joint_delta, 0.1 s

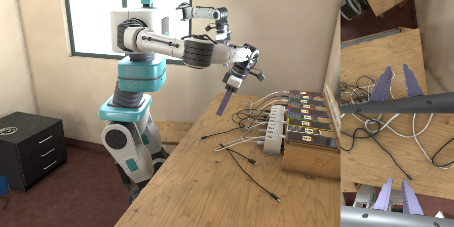R joints 85 38 -95 95 104 -90 -113, 397 -159 111, -34 7 -94, -19 -98 0, 25. L joints 112 68 -106 118 91 -83 30, 435 307 213, 18 0 -98, 33 94 6, 30. Torso joints 354. Base. Camera 338 -1314 557, -12 92 -37, 99 13 0

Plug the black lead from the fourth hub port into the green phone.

R507495481548471466354500 B500500500
